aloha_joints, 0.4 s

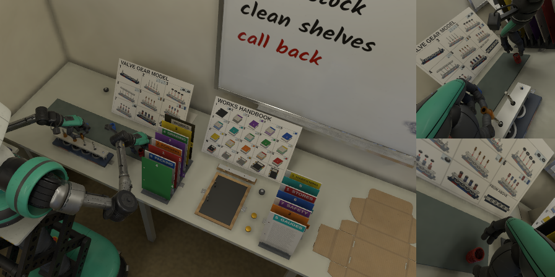R joints 34 39 -48 97 17 -69 59, 538 -201 69, 0 1 -100, 97 -23 0, 47, tips 15 16 125, 24 78 125, 6 78 125, -10 40 66, -21 39 59. L joints 22 34 -40 118 30 -65 25, 434 43 130, -1 -16 -99, -88 46 -7, 2, tips 18 -34 106, 19 -57 108, 7 -45 62, -10 -43 56, -22 -42 51. Torso joints 297. Base. Camera -273 -937 1576, 54 25 -80, 46 -89 3
[0.378, 0.596, -0.699, 2.066, 0.523, -1.136, 0.443, 0.02, 0.018, -0.034, 0.106, 0.019, -0.057, 0.108, 0.007, -0.045, 0.062, -0.010, -0.043, 0.056, -0.022, -0.042, 0.051, 0.598, 0.687, -0.838, 1.692, 0.294, -1.210, 1.035, 0.49, 0.015, 0.016, 0.125, 0.024, 0.078, 0.125, 0.006, 0.078, 0.125, -0.010, 0.040, 0.066, -0.021, 0.039, 0.059, 0.297, 0.000, 0.000, 0.000]

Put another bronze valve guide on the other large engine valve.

[0.327, 0.595, -0.718, 2.000, 0.486, -1.026, 0.422, 0.00, 0.018, -0.037, 0.104, 0.019, -0.052, 0.106, 0.007, -0.045, 0.062, -0.010, -0.043, 0.055, -0.022, -0.042, 0.051, 0.598, 0.687, -0.838, 1.693, 0.294, -1.210, 1.035, 0.48, 0.015, 0.016, 0.125, 0.024, 0.078, 0.125, 0.006, 0.078, 0.125, -0.010, 0.041, 0.066, -0.021, 0.039, 0.059, 0.297, 0.000, 0.000, 0.000]
